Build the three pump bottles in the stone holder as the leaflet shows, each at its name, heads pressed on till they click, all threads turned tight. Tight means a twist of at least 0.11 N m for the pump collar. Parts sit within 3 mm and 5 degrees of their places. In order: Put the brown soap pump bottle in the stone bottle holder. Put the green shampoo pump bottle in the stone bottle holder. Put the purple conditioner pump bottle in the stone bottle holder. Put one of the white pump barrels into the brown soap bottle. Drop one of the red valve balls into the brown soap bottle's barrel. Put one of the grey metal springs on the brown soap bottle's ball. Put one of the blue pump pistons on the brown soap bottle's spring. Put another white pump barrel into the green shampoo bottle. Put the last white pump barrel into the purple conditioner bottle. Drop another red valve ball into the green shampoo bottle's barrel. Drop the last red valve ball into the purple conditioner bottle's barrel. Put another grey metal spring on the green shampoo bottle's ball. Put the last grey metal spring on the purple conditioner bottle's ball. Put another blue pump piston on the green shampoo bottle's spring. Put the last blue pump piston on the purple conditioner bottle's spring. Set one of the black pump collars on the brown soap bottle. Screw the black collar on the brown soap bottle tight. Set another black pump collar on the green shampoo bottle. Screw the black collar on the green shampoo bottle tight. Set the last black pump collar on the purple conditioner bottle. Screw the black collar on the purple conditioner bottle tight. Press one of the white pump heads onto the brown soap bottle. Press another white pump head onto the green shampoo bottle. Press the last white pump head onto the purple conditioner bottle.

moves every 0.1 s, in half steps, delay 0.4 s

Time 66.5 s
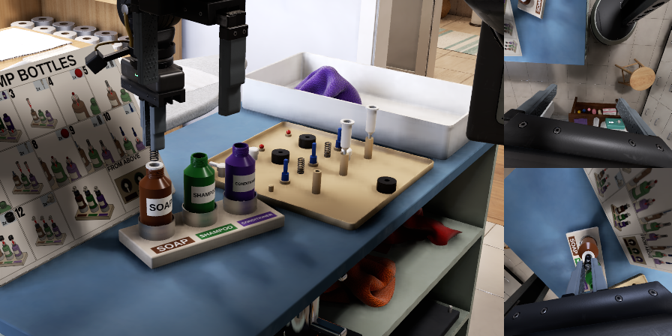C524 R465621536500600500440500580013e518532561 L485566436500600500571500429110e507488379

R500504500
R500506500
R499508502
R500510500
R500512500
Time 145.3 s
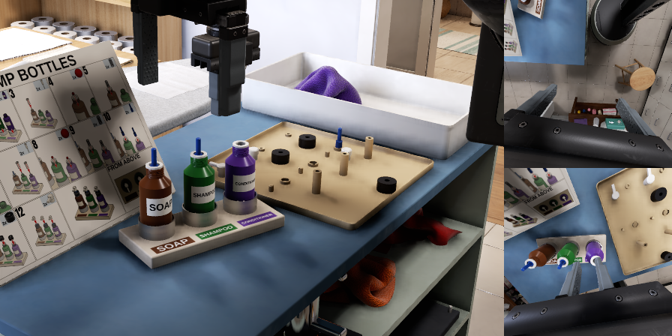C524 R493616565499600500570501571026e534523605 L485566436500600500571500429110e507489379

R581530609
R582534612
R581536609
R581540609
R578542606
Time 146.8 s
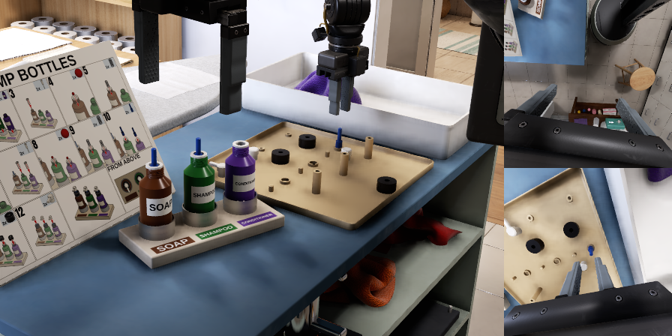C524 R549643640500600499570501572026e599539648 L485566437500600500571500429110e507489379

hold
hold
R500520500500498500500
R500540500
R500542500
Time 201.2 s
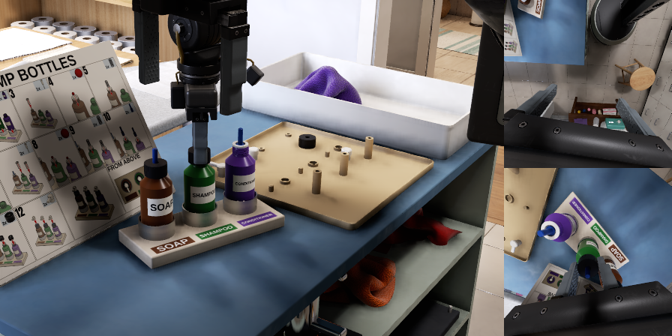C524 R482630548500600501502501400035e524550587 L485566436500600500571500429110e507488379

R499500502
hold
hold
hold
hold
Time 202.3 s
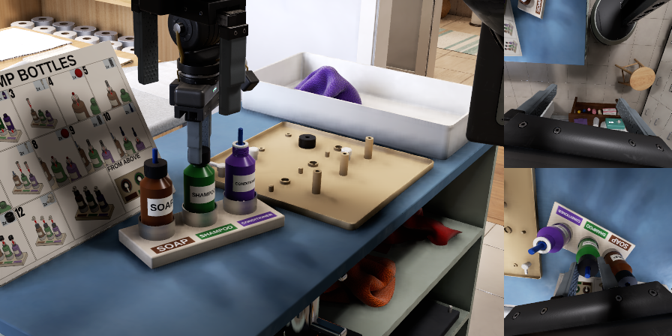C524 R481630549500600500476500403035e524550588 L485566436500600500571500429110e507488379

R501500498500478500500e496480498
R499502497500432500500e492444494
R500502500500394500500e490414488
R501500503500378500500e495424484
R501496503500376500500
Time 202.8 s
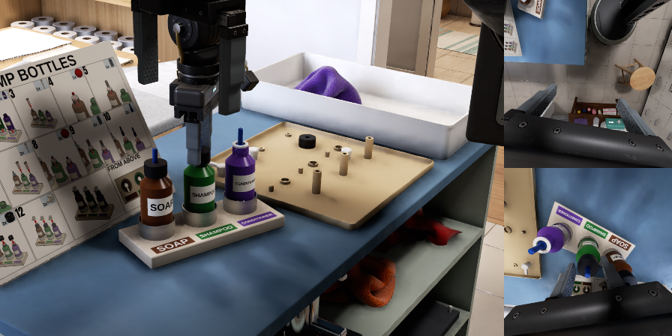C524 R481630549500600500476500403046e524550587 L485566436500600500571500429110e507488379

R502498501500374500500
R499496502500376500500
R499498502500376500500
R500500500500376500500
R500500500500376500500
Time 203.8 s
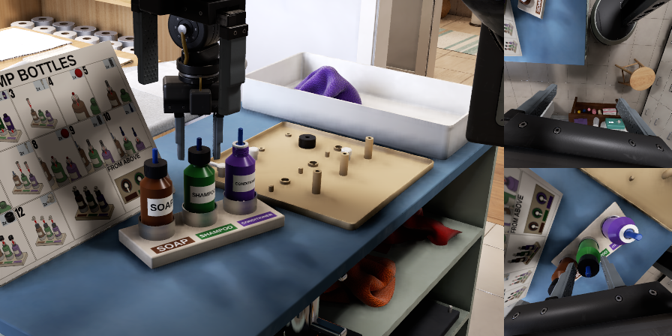C524 R481630549500600500597500522046e523528582 L485566436500600500571500429110e507489379

R500500500500374500500e499500497
R501498498500374500500e499498497
R501500498500374500500e500502500
R500500500500376500500e501502503
R499500502500376500500e500500500
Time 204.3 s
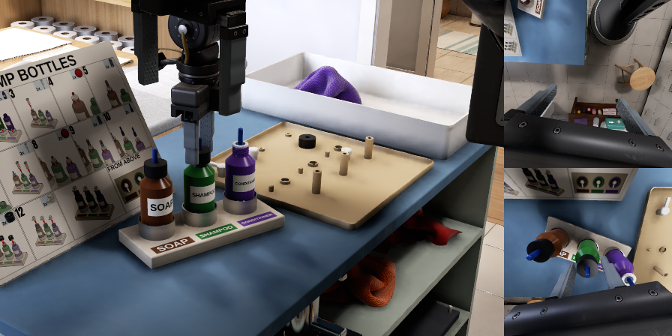C524 R481630549500600500525500597046e522526581 L485566436500600500571500429110e507489379

R501500503500376500500e500498500
R500500500500376500500e500500500
R500500500500376500500e500502500
R500500500500374500500e500500500
R500500500500374500500
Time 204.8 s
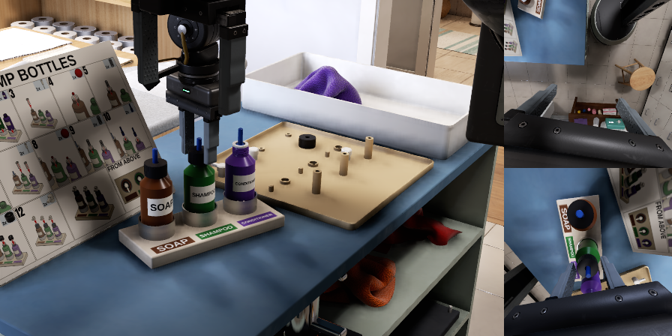C524 R481630549500600500425500566046e522526580 L485566436500600500571500429110e507488379

R500500500500374500500
R502500501500398500500
R502498501500442500500
hold
R500500500500498500500
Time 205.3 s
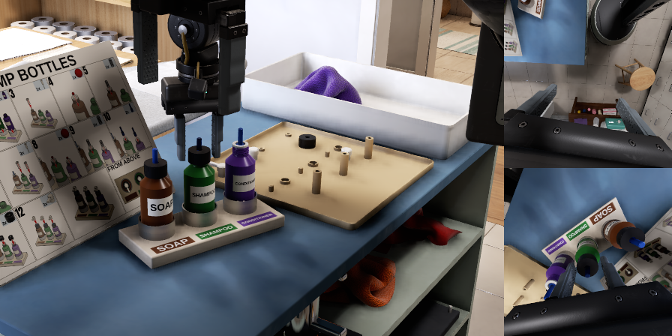C524 R481630549500600500407500464046e522525580 L485566436500600500571500429110e507488379

R499500502
R499500502500500500460
R500500500500500500460
R500500500500500500460
R500500500500500500490
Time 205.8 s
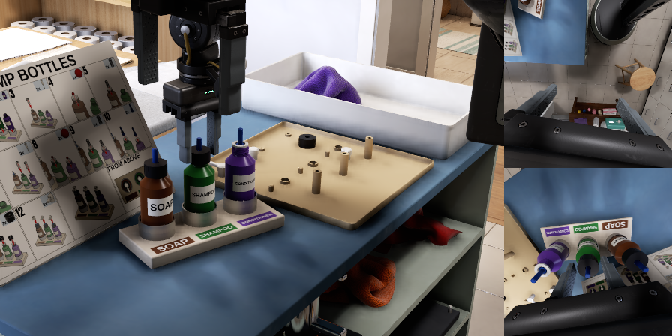C524 R481630549500600500426500432046e522522578 L485566436500600500571500429110e507488379

R500502500500500500490
R500504500500500500490
R502506501
hold
R500506500500506500500
R500506500500538500500
R500506500500576500500
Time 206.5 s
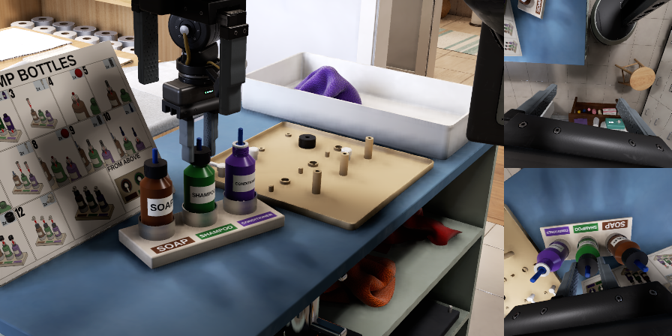C524 R481630549500600500426500432034e522522577 L485566436500600500571500429110e507488379

R500506500500600500500
R500506500500606500500
R500506500500606500500
R500504500499606502500
R500506500499608502500
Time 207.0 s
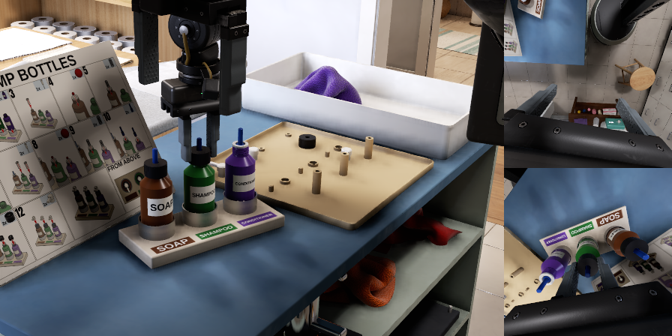C524 R481630549500600501405500470034e522525580 L485566436500600500571500429110e507488379

R499506502499608502500
R499504502500608500500
R497504501500608500500
R497506501500608500500
R500506500499608502500
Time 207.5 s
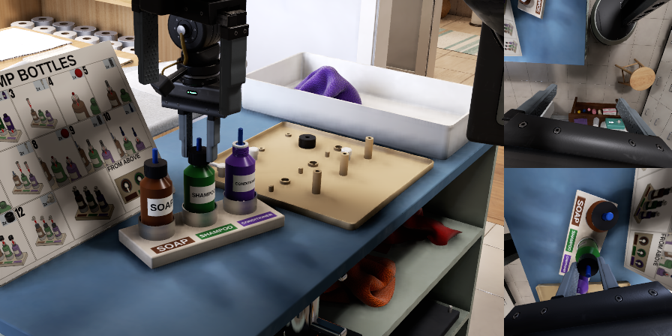C524 R481630549500600500413500550034e523531583 L485566436500600500571500429110e507488379

R500504500501608503500
R497504501502608501500
R497506501500608500500
R499506502500608500500
R499506502501606503500
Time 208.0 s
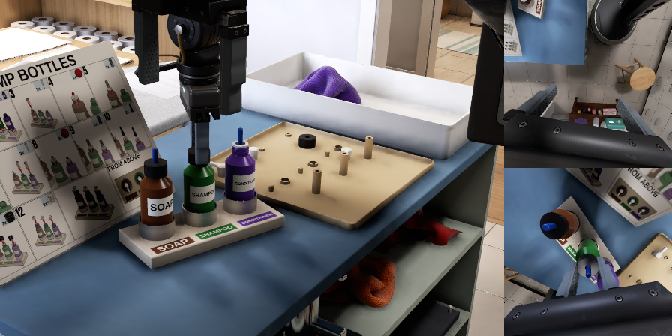C524 R482631549500600500488500599034e523538586 L485566436500600500571500429110e507488379

R498504504500608500500
R498506504500608500500
R499506502500608500500
R499506502502606501500
R499506502502606501500
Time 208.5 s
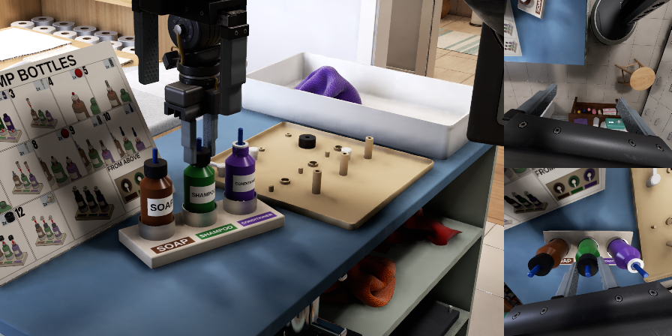C524 R482631548500600500572500570034e524545587 L485566436500600500571500429110e507488379

R499506502500608500500
R499506502500608500500
R499506502500608500500
R501506503500606500500
R501506503500606500500
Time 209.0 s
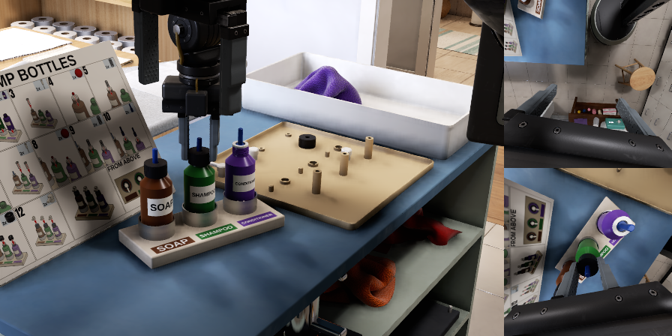C524 R481631548500600500599500484034e525550588 L485566436500600500571500429110e507488379

R501506503500606500500
R499506502501606498500
R502506501501606498500
R502506501500598500500
R502506501500562500500
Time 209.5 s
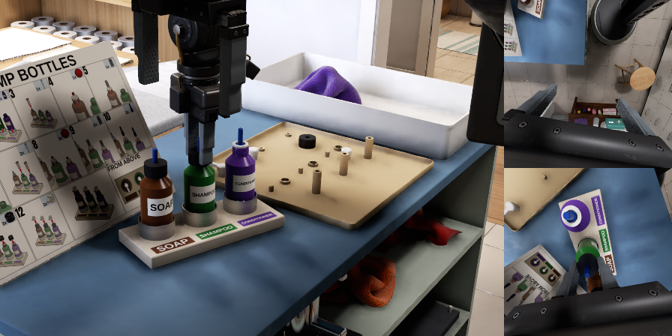C524 R481631549500600500547500412034e525551588 L485566436500600500571500429110e507488379

hold
hold
R500500500
hold
hold
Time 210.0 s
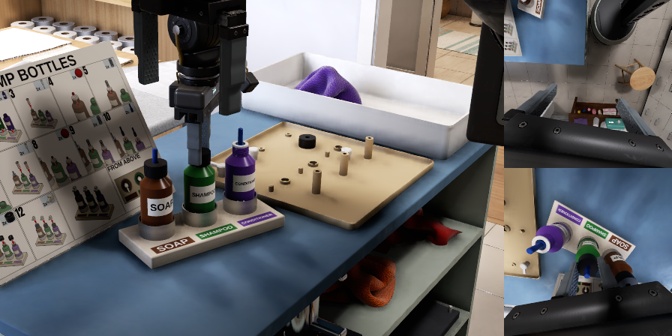C524 R481631549500600500476500403034e525551588 L485566436500600500571500429110e507488379

hold
hold
R500500500500500500512
hold
hold
hold
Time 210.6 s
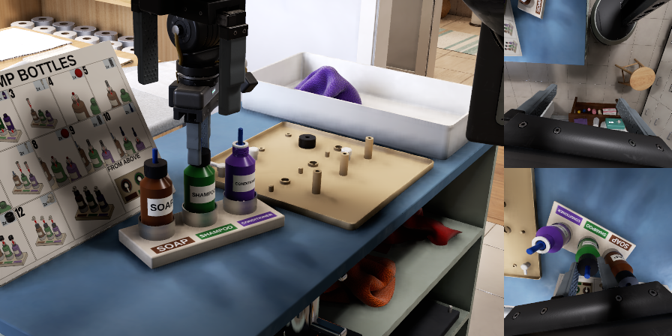C524 R481631549500600500476500403034e524551587 L485566436500600500571500429110e507488379

R500500500500482500500e498488499
R501502498500440500500e496456498
R500502500500406500500e492434494
R502500501500390500500 Le500500500
R502496501500390500500
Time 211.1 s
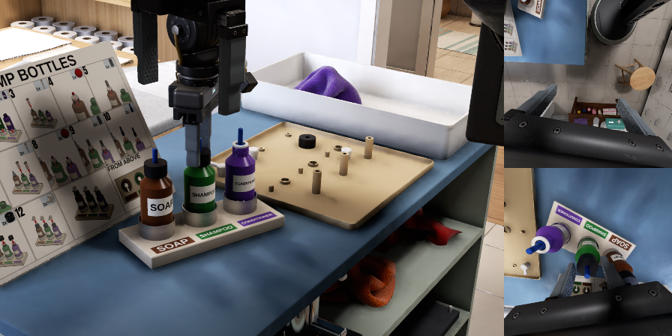C524 R481631549500600500476500403046e524551587 L485566436500600500571500429110e507488379

R500494500500390500500
R501500503500392500500
R500498500500388500500
R500498500500388500500
R500500500500390500500e498470490
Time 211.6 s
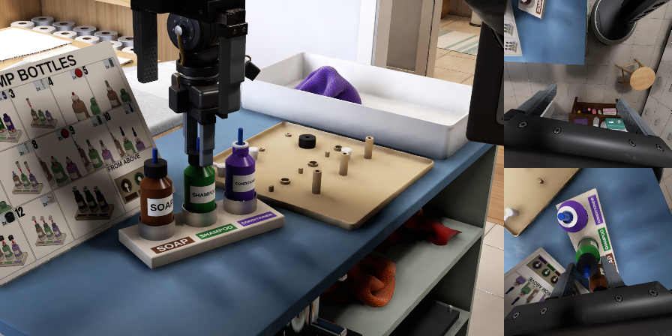C524 R481631548500600500556500417046e523539586 L485566436500600500571500429110e507488379

R500500500500390500500
R502500501500390500500
R500498500500410500500
R500500500500448500500
R500500500
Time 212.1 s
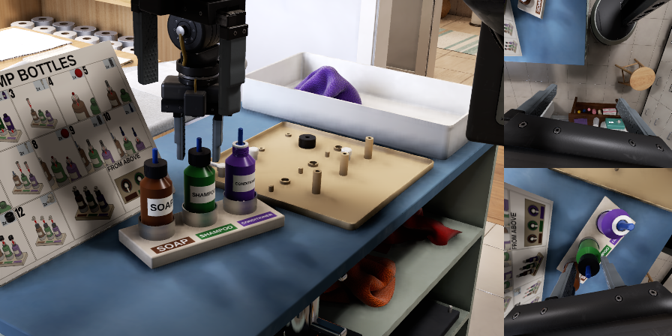C524 R481631549500600500600500500046e523533584 L485566436500600500571500429110e507488379

hold
hold
R502500501500502500460
R500500500500500500460
R500500500500500500460
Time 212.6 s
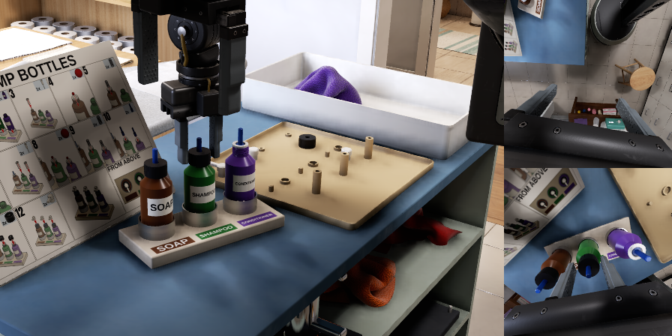C524 R481631549500600500587500549046e522529582 L485566436500600500571500429110e507488379

R500500500500500500465
hold
R500506500
R500512500
R500518500
hold
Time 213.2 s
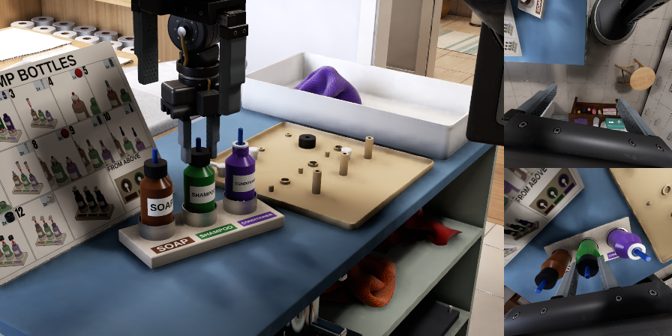C524 R481631549500600500587500549035e522529582 L485566436500600500571500429110e507488379

R499516502
R499516502498518499500
R499516502498558499500
R500516500500592500500
R500516500500606500500
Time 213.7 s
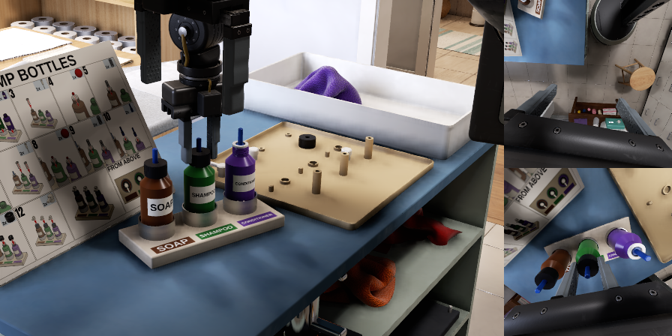C524 R481631549500600500587500549035e522529582 L485566436500600500571500429110e507488379

R500516500500608500500
R499516502498608499500
R499514502498602499500
R499516502498574499500
R500516500500544500500
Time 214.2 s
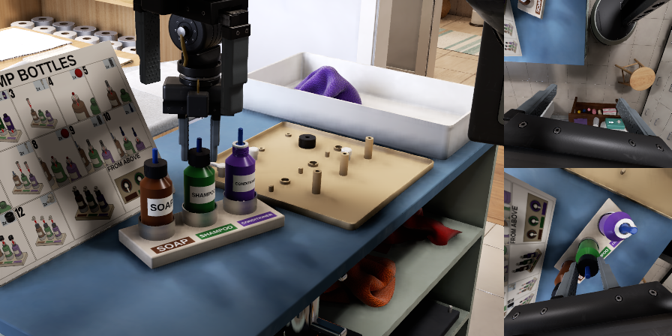C524 R481631549500600500599501489035e523534584 L485566436500600500571500429110e507488379

R500516500500530500500
R500514500500528500500
R499516502498526499500
R499516502498526499500
R499516502500526500500
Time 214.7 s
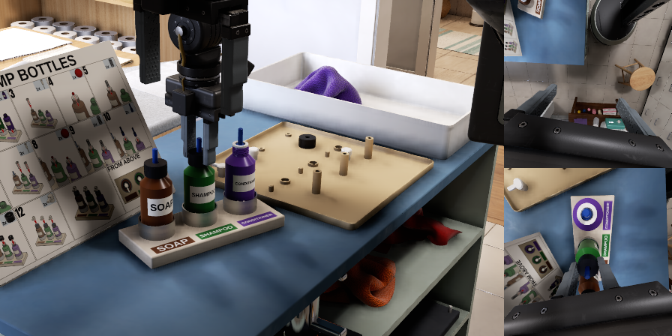C524 R481631549500600500573501431035e523540586 L485566436500600500571500429110e507488379

R500516500500526500500
R500516500500526500500
R499516502498526499500
R499516502498526499500
R499516502500526500500
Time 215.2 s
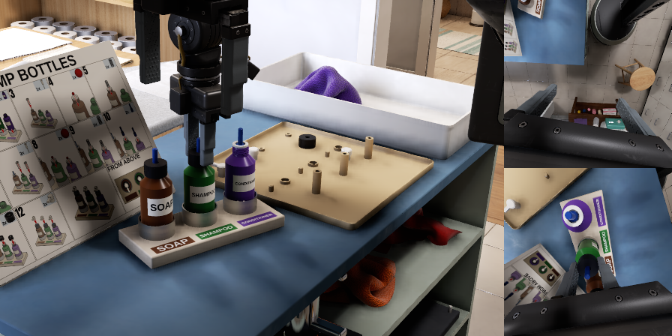C524 R481631549500600500555501417035e523542586 L485566436500600500571500429110e507488379

R499516502500520500500
R497502501500492500500
hold
hold
hold
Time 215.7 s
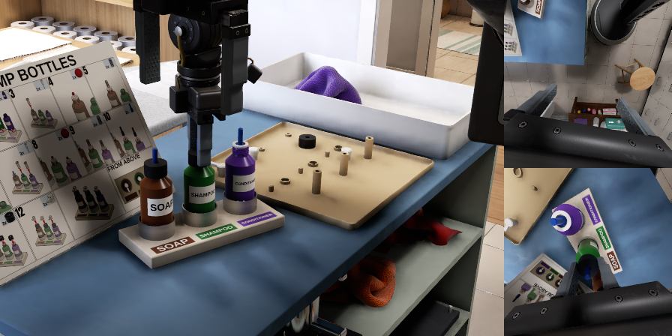C524 R481631548500600500535500406035e524543587 L485566436500600500571500429110e507488379

hold
R497500501
R497498501500498500500e501488498
R499498502499486502500e497472501
R500498500499474502500
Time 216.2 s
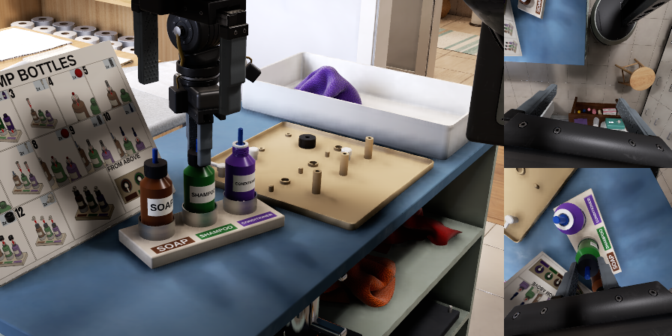C524 R481631549500600500541500409035e524543587 L485566436500600500571500429110e507488379

R500498500499478502500e500480500
hold
hold
hold
R500500500502500501518
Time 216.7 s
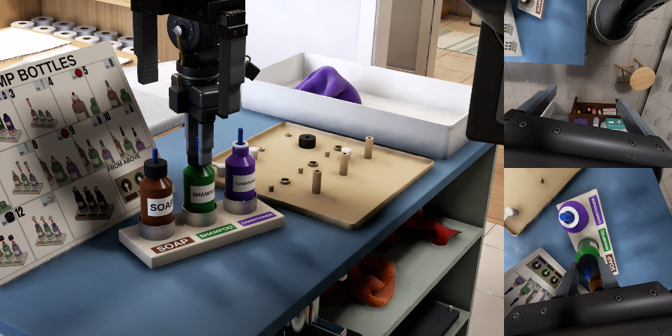C524 R481631549500600500551500414035e523539586 L485566436500600500571500429110e507488379

hold
hold
hold
R502496501
R502478501
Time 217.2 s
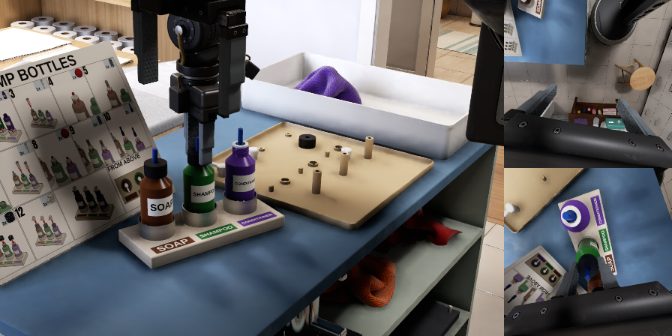C524 R481631549500600500553500415040e523538586 L485566436500600500571500429110e507488379

R500458500e502460501
R501442503e505440503
R506438510500496500500e510442512
R522448536498488499500e520458540
R537466568498478499500e534466569
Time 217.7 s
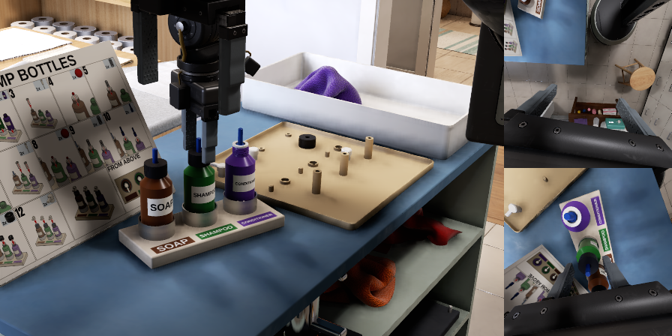C524 R481628549499600500553500415053e523537586 L485566436500600500571500429110e507488379

R551492598500458500500
R558506613500440500500
R565516619501428498500
R563522618501424498500
R561526617500422500500
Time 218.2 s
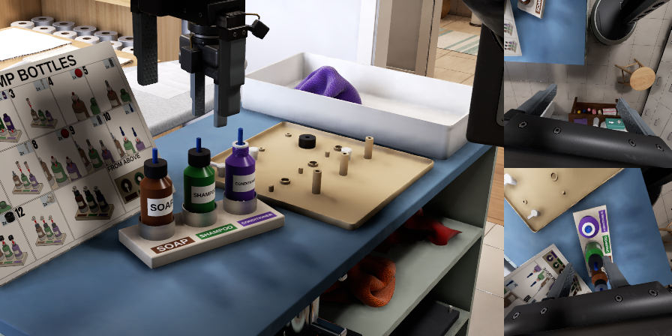C524 R486616558499600500562500422053e528525594 L485566436500600500571500429110e507488379

R560532614500422500500
R560534614500422500500
R564538616501422498500
R561540613500424500500e579528565
R561544613502422501500e582542563
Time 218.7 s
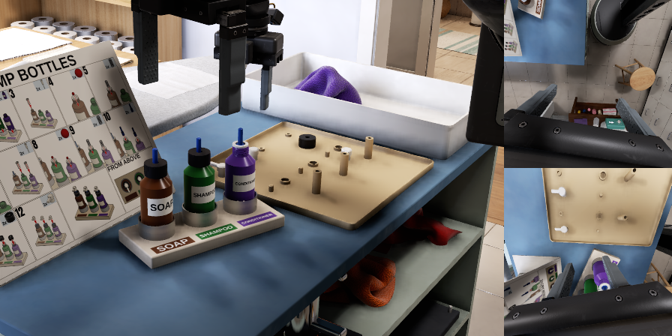C524 R503622590499600499598501481053e548524622 L485566436500600500571500429110e508489379

R559546609502424501500e582550556
R558550611502424501500
R555554607500426500500e568540535
R552558599500430500500e558542528
R546558585502448501500e544540518 Le501502503
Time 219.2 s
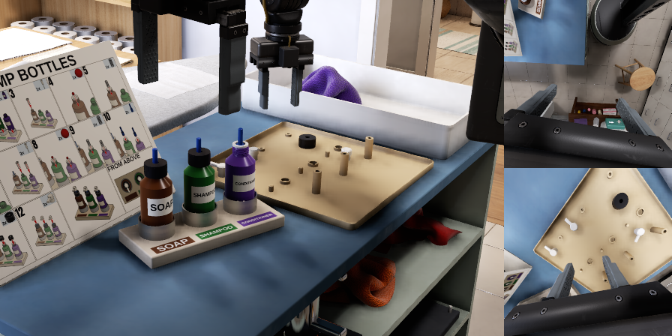C524 R517631616500600500591501541053e564529635 L485566436500600500571500429110e507488379

R537556568502466501500e532540512
R524550544502484501500e515536506
R511542522500494500500e504532500
R504528509e496518498
R500516500
